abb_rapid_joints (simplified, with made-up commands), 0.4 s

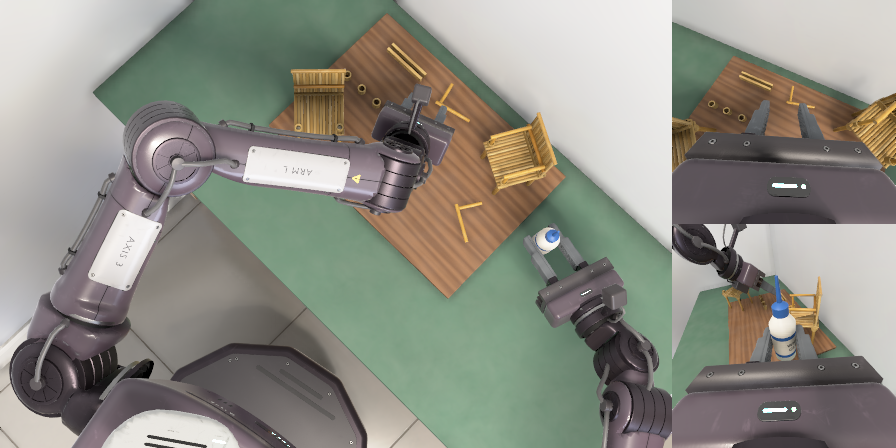R joints 38 70 -41 101 -30 28 -118, 582 -203 153, 48 83 -28, 87 -50 -1, 31. L joints 114 7 -127 83 -55 -19 -4, 677 53 103, 71 12 -69, 16 -99 0, 41. Torso joints 626. Base. Camera 234 -62 1330, 17 10 -98, 55 -84 0
T_ROB_R: MoveAbsJ [37.8,70.4,-40.6,100.8,-30.4,28.4,-118.0], v10, fine, tool0;
T_ROB_R: g_MoveTo 30.8;
T_ROB_L: MoveAbsJ [114.2,6.6,-127.0,83.3,-55.3,-18.9,-4.2], v10, fine, tool0;
T_ROB_L: g_MoveTo 40.9;
Set_torso [625.6];
Set_base [0.0,0.0,0.0];

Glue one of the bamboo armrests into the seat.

T_ROB_R: MoveAbsJ [37.5,70.6,-40.6,100.9,-30.1,28.6,-118.0], v10, fine, tool0;
T_ROB_R: g_MoveTo 27.3;
T_ROB_L: MoveAbsJ [102.2,7.6,-125.7,71.4,-43.1,-21.9,-22.3], v200, fine, tool0;
T_ROB_L: g_MoveTo 19.3;
